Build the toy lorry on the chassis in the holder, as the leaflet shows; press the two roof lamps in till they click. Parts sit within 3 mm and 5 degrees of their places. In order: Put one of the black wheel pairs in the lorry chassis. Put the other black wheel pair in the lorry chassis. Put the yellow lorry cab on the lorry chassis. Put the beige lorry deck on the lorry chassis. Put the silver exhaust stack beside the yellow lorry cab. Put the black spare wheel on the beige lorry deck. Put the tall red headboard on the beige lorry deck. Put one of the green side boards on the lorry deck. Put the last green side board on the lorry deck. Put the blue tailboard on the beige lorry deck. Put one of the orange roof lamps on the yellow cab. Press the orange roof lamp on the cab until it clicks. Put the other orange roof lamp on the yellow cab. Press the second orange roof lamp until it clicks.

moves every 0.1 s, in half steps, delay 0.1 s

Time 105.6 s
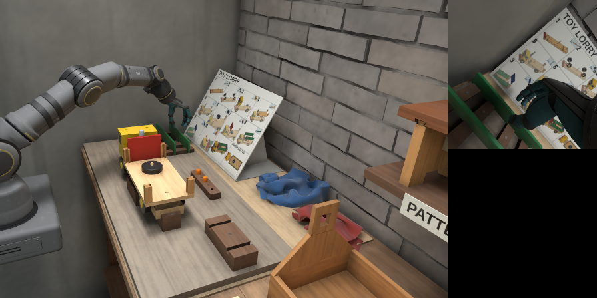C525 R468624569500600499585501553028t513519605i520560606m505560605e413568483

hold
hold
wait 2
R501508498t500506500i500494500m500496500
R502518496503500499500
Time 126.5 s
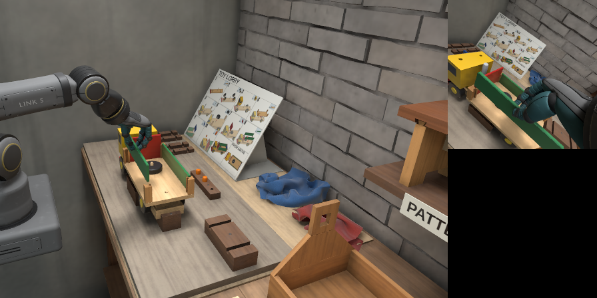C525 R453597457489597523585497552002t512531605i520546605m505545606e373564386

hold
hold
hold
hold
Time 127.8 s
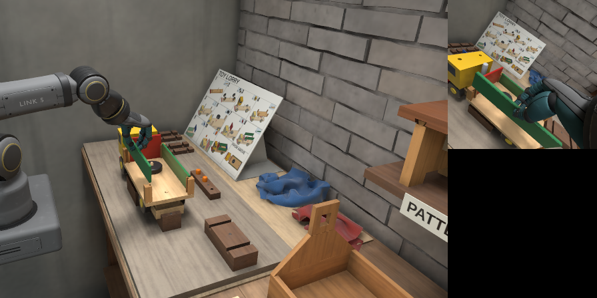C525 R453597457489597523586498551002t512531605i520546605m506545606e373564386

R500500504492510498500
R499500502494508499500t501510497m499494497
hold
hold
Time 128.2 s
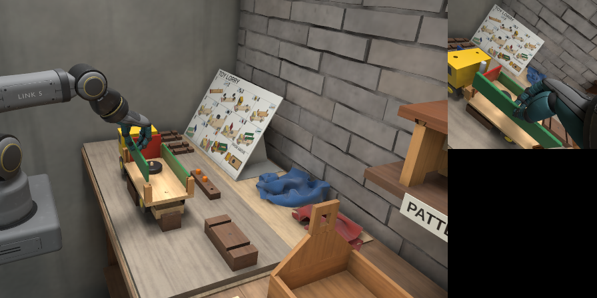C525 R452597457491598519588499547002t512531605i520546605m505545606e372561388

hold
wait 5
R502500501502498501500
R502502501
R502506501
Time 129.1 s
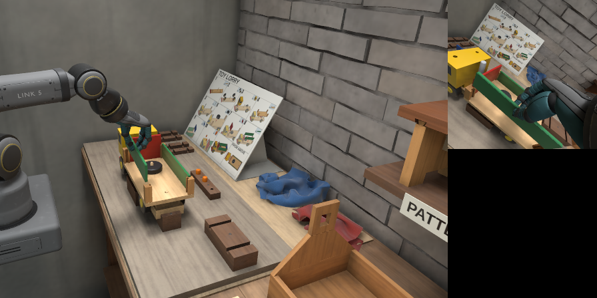C525 R452597457491598519588499547002t512531605i520546605m505545606e372561388

R502510501
R502514501
R502514501
R503512499498500499500
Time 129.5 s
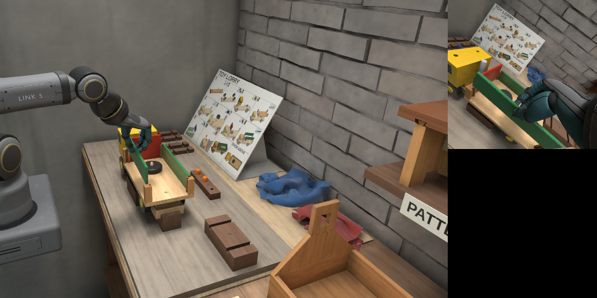C525 R452599457491598520588499547002t512531605i520546605m505545606e372561388

R502510501496500498500
R502508501495500497500
R501510503495500497500
R501510503495500497500
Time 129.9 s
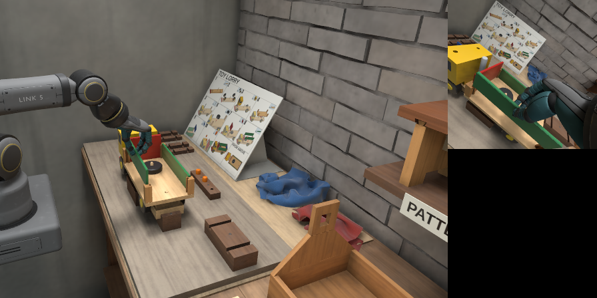C525 R453600457491598518588499547002t512531605i520546605m505545606e372560388

R499508502
hold
hold
hold
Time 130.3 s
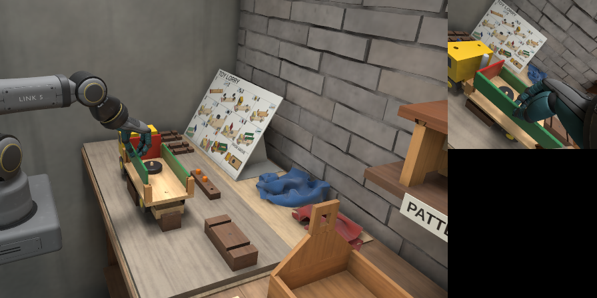C525 R452602457492598516588499547002t512531605i520546605m505545606e371560389

hold
R502506501
R502514501498500499500
R501526503
R501534503
R499536502498500499500
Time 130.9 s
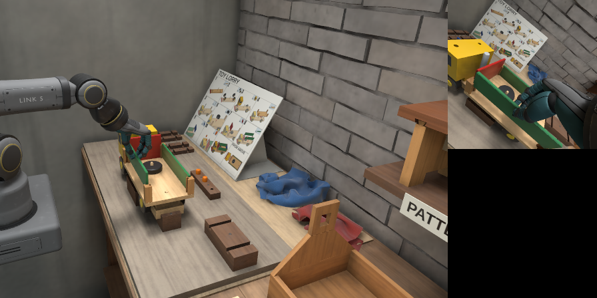C525 R452603458493599515588499547002t512531605i520546605m505545606e371559389

R499534502
R500526500
R502520501
R502512501
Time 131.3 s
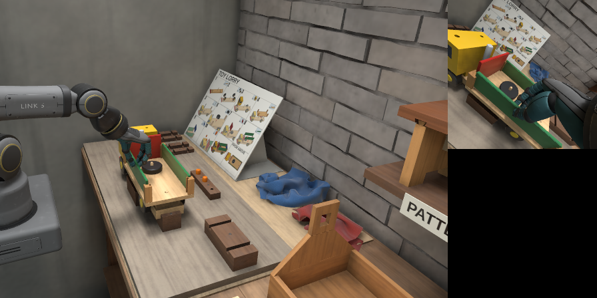C525 R452609458493599515588499547002t512531605i520546605m505545606e371559389

R502508501
hold
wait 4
Rt501505498i500498499m500497498
R502502501t499500500i500499500m500499500
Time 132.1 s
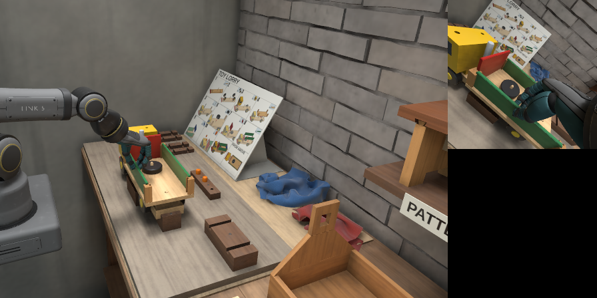C525 R452610458493599515588499547002t512531605i520546605m505545606e371559389

R502500501t500499500i500501500m500501500
R501496503t500499500i500502500m500502500
R501482503t500498500i500503500m500503500
R500464504t500498500i500503500m500503500
R501452521499500497500t500492500i500508500m500509500
R501446540t501490500i500511500m500512500
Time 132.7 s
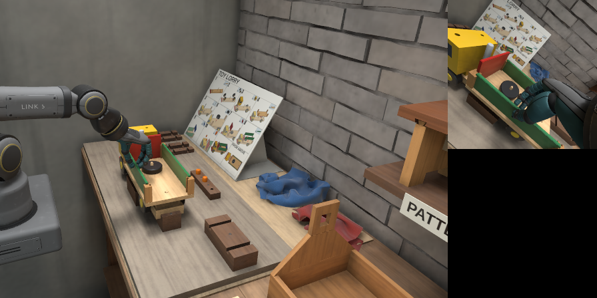C525 R452607458493599515588499547009t512528605i520549605m505549606e371559390

R502450576496500498500
R501454606495498497500
R500458632493498497500t500499499
R499462645493496497500
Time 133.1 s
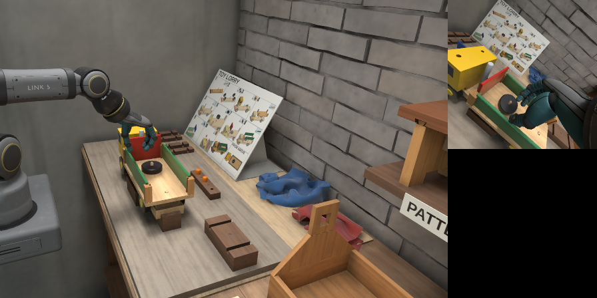C525 R452599470495599512588499547028t513519605i520559605m505560606e377551397

R499470649495496497500m500500499
R498480651495496497500e537436623
R498494651495496496500e524442637
R498506651494498495500
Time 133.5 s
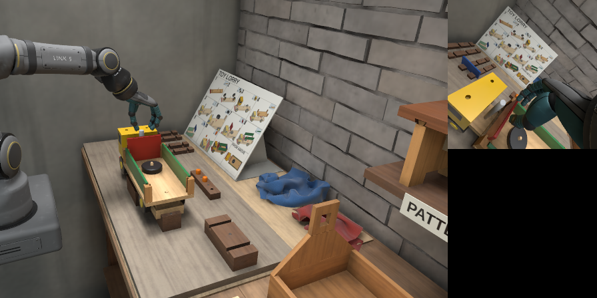C525 R452595490495600508587500549028t512519604i520560605m505560605e383542410

R498520651494496495500
R500530648
R500546637495496496500e444496701
R502562623496498494500
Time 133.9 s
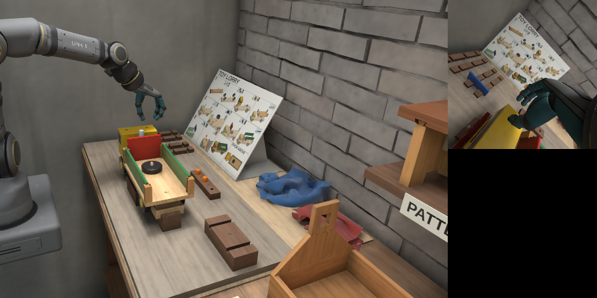C525 R451597513496600504586501551028t512519604i520560605m505560605e383535436

R505584613496498494500
R506602605
R506608596497498496500
R505602584
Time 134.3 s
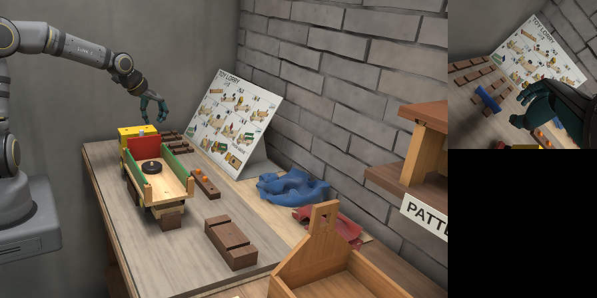C525 R451608533499600501586500552028t512519604i520560605m505560605e375539465

R503584559
R504564535500500500500
R505538513
hold
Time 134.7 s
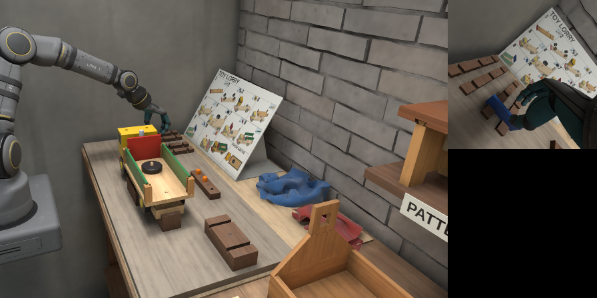C525 R451624545500600500585500552028t512519604i520560605m505560605e376548481

hold
hold
hold
hold
hold
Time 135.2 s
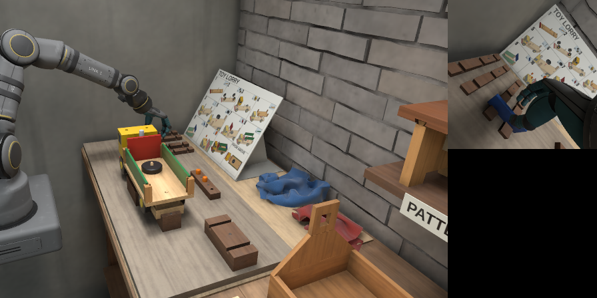C525 R452625545500600500585500552028t512519604i520560605m505560605e376548481

hold
hold
R501498498
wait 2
R500506496t500504500i500495500m500496500
R500512496
R498518495i500495500m500496500
R499522497t500503500i500495500m500496500
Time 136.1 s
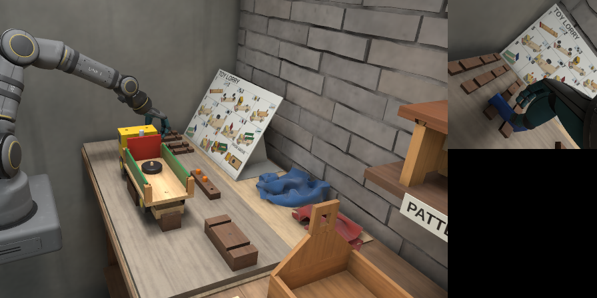C525 R451626544500600500585500552021t512522604i520556605m505557605e376548481

R499522497t500503500i500495500m500496500
R501522498i500495500m500496500
R501516498t500503500i500495500m500496500
R501512498t500503500i500495500m500496500
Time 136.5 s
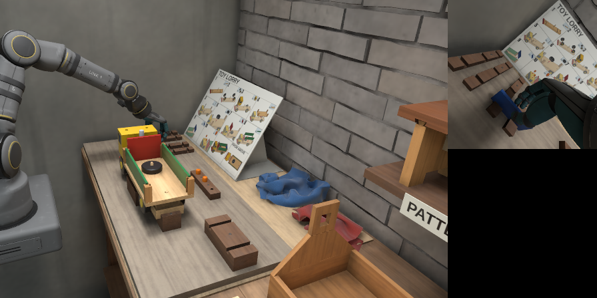C525 R451630544500600500585500552013t513525604i520550605m505552605e377549482

Rt500503500i500495500m500496500
Rt500503500i500494500m500496500
Rt500503500m500496500
Rt500499500i500499499m500496500
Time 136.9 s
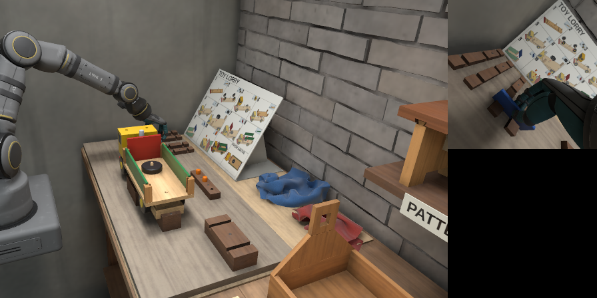C525 R451631544500600500585500552006t513528604i521545606m505547605e377549482

Rm500495500
Rt500502500i499496499m501500500
Rt500507498i499495499m500500499
Rt501512497i498493498m500498498
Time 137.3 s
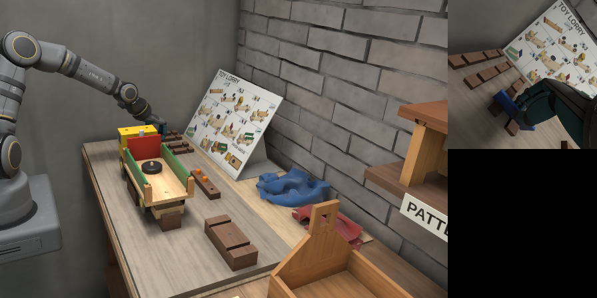C525 R451631544500600500585500552004t513527605i521544606m505544605e377549482

hold
Ri498493498
hold
Ri498492497
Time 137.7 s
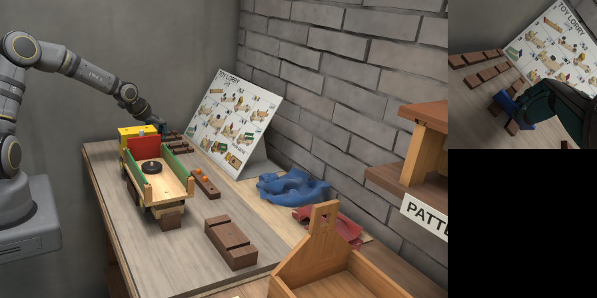C525 R451631544500600500585500552002t513529604i521544606m505544604e377549482

Rt500509497
hold
hold
R501488498
R501476498
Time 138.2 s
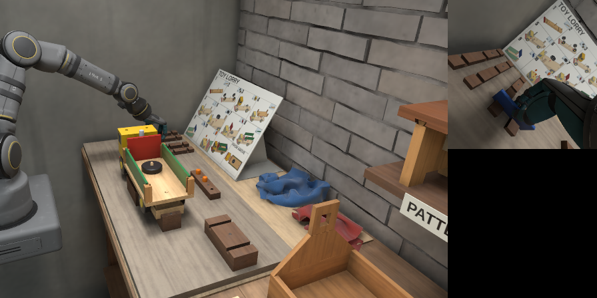C525 R451631544500600500585500552002t513529604i521544606m505544604e377549482

R503450495
R503428488500504500500
R508408468498512499500
R513396449498522499500
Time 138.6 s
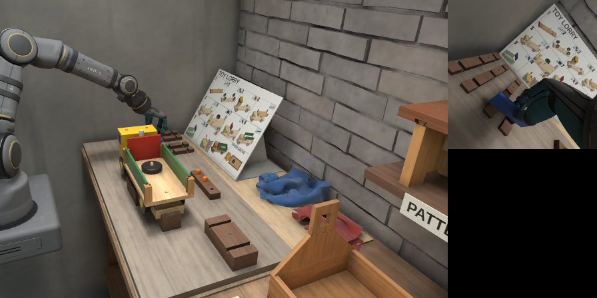C525 R451621543500600500586500551002t511529604i521543606m506545605e375546479

R517388431498530499500t503509497i498495498m499496498
R519384421498534499500
R521384417498536499500e482472450
R522388415497536501500
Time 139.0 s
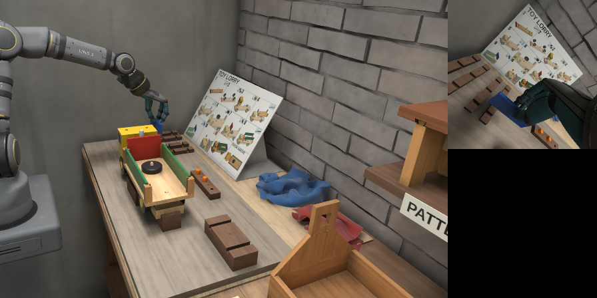C525 R454603532501600499593499536002t512530604i521543606m505545605e370542471

R521404417496534500500
R521424417496534500500
R522450411496538500500
R524470401496544500500
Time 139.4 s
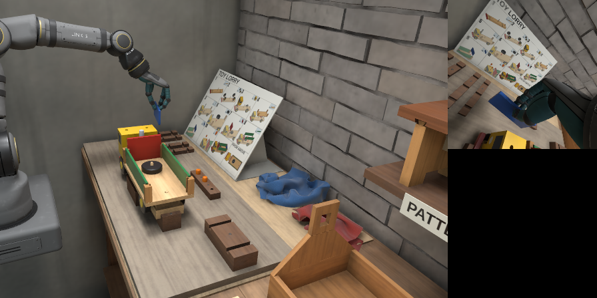C525 R457590519500600498598500517002t512530604i521543606m505545605e369539466

R528482392496548500500
R529488386496550500500
R530492384497550501500
R529494381497550501500
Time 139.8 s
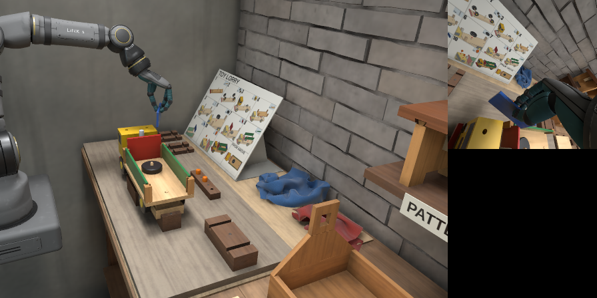C525 R461588501499600496600500491002t512530604i521543606m505545605e366539465

R528498383497550501500
R529504381496550500500
R531508382496550500500
R531510382496550500500
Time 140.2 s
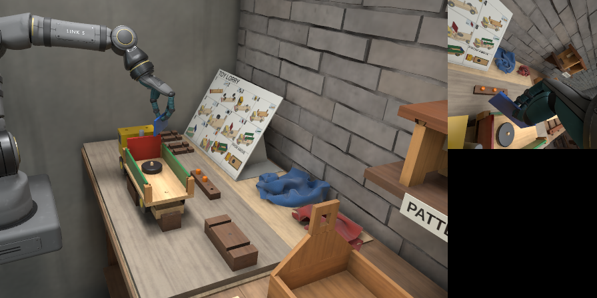C525 R465588485498600495595500468002t512530604i521543606m505545605e366540466

R531512382496550503500
R528512383496550503500m500495497
R528512383496550503500
R528512383497550501500
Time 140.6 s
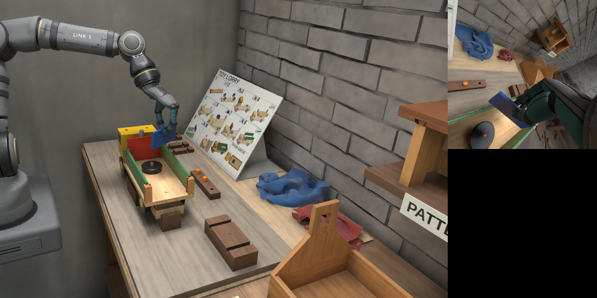C525 R470590464495600495580501440002t512529604i520543606m505544604e372541470

R530512384497550501500
R528512387497548501500
R525514399499544502500
R522516415499536502500
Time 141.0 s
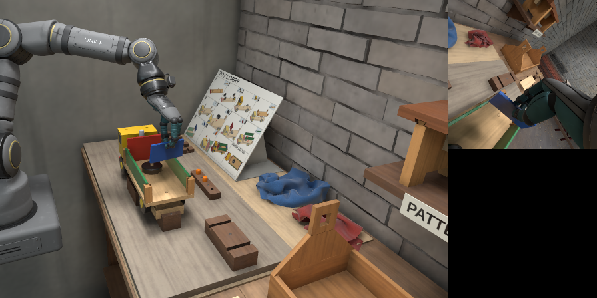C525 R474592448493600495564501423002t512529604i520543606m505544604e379542471

R514522441499524502500
R510526465499514502500
hold
R503512495
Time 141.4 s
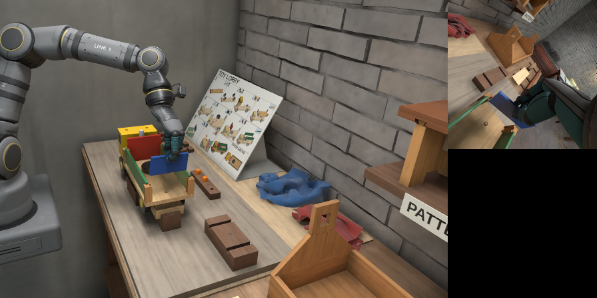C525 R476596439491600496553501415002t512529604i520543606m505544604e387544472

hold
hold
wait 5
R501500498499502497500
R501500498499506497500
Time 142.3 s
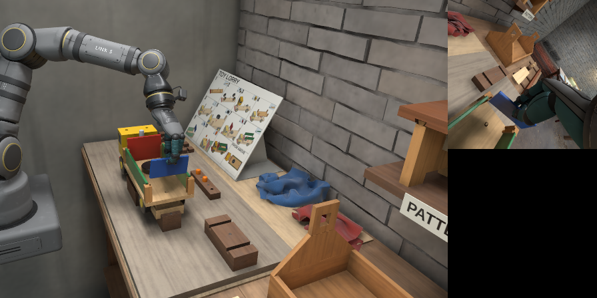C525 R476596439491600496552501415002t512529604i520543606m505544604e387544473

R501502498499512497500
R502504496499516497500
R502504496499520497500
R502504496499520497500
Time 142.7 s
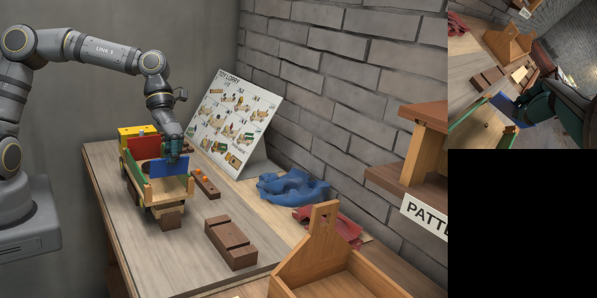C525 R476596439493600496548500412002t512529604i520543606m505544604e387545474

R501504498498516499500
R501502498498512499500
hold
hold
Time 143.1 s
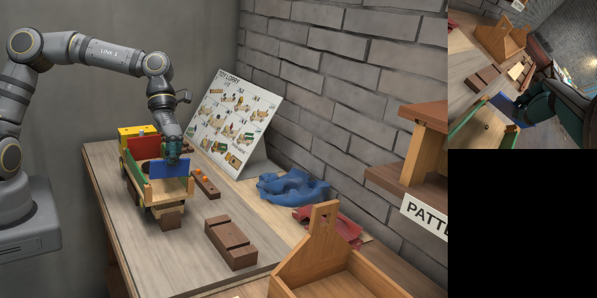C525 R476597438493600496540499408002t512529604i520543606m505544604e389547476

R501500498
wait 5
R501502498
R501506498
R501508498
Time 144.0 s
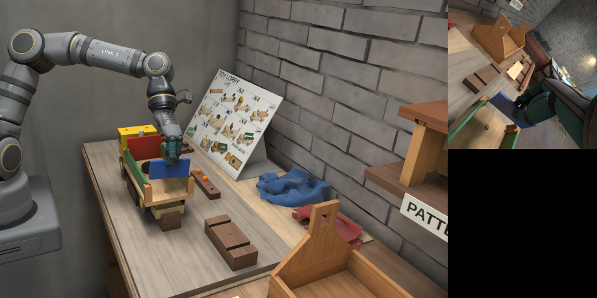C525 R476597438493600495538498408002t512529604i520543606m505544604e390547477

R500512500
R502512501
R502512501
R503510499501500498500
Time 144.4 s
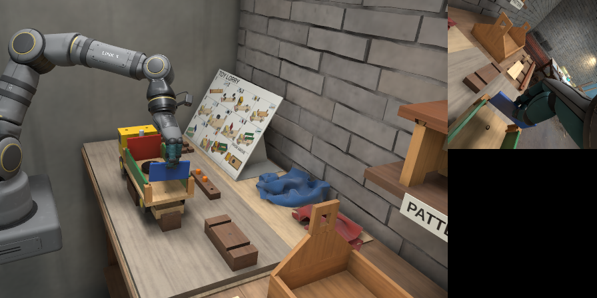C525 R476599438493600495538498408002t512529604i520543606m505544604e390547477

R501510498503502495500t503508497
R497510496504500491500
R495510497506500487500
R495510497506500487500
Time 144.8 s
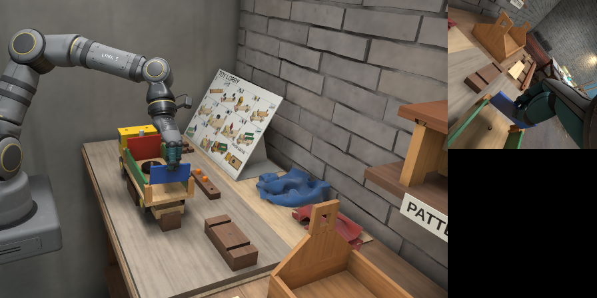C525 R476601438495600496538498407002t513529604i520543606m505544604e389547477

R496508498
R499506497504500495500
hold
R501500498
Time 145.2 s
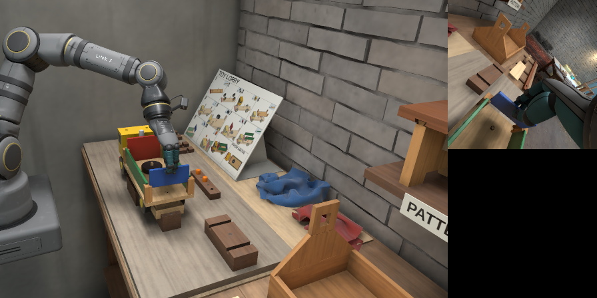C525 R476602438501600499538499408002t513529604i520543606m505544604e386546477

hold
hold
R500506500
R500512500501500498500
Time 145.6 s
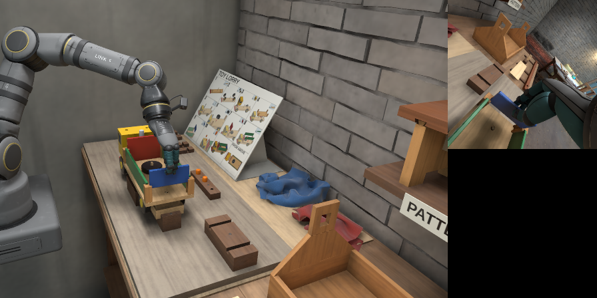C525 R476602438501600500538499408002t513529604i520543606m505544604e386546476

R500524500
R501530498502500496500
R503534499
R501532498504500497500
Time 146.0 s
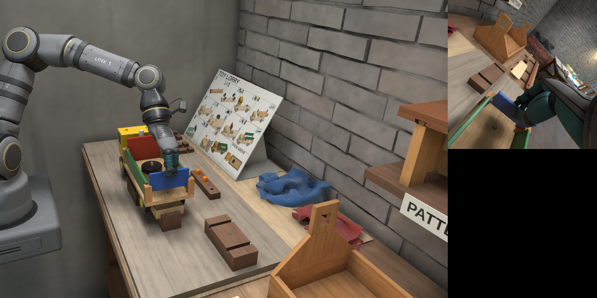C525 R476605438502600500538499408002t513529604i520543606m505544604e386546477

R502524501
R500518500
R500512500
R501508498
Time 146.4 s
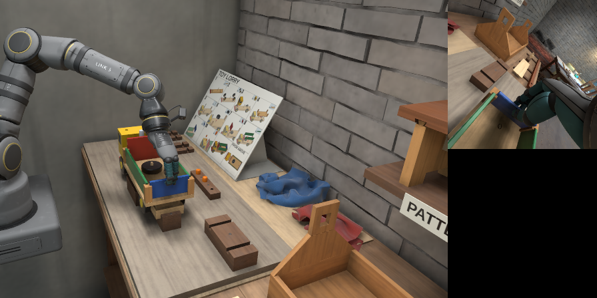C525 R476610438503600502538500408002t513529604i520543606m505544604e387547478

hold
hold
hold
hold
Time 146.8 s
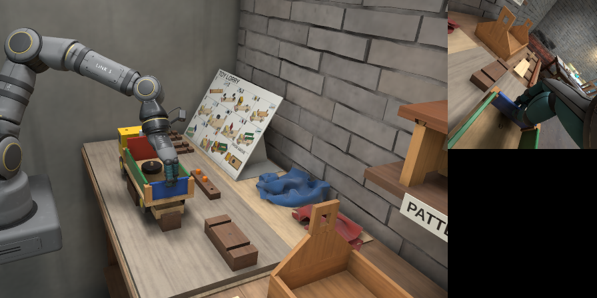C525 R476610438503600502538500408002t513529604i520543606m505544604e387547478

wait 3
R500502500
hold
Rt502509498i499496498m500495497
hold
hold
R502500501t501504499i499498500m499498499
Rt500500499i499500500m499500500
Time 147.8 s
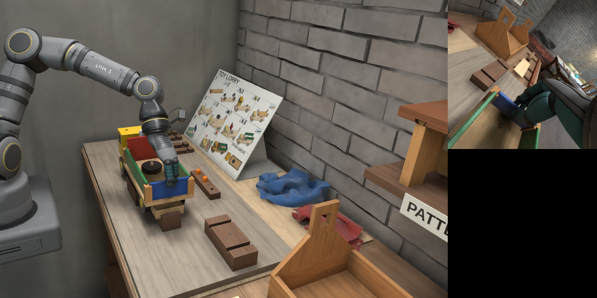C525 R476610438503600502538500408002t513529604i521543605m506544603e387547478

R502498501t500499500i500501500m500501500
R500494500t500498500i500501500m500501500
R500480500t500498500i501505501m500502500
R500466504500498500500t500497500i500504500m500503500
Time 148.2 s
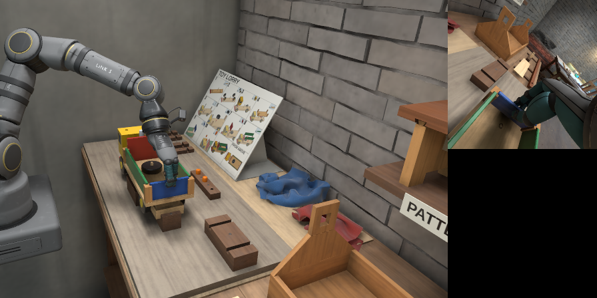C525 R476610438503600502538500408004t512527604i520543606m505545604e387547478

R505458518500492500500t500491500i500516499m500510501
R510460540499484502500t500486500i500524497m500516501
R518472570499472502500i500521497m500515501
R524484600499462502500t500494501i500511499
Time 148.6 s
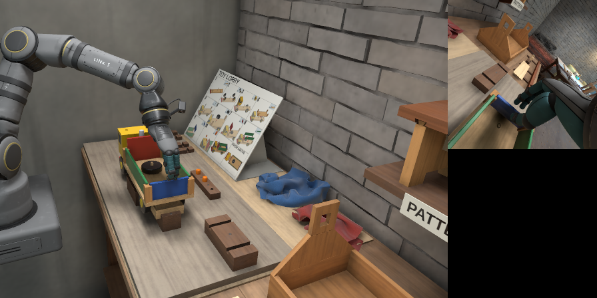C525 R476605440503600502541500409022t512520604i520555606m505554605e385546477

R528494619499454502500i500502501
R530500631499450502500i500498501m500502500
R531502633499448502500
R531510633499448502500e507504503
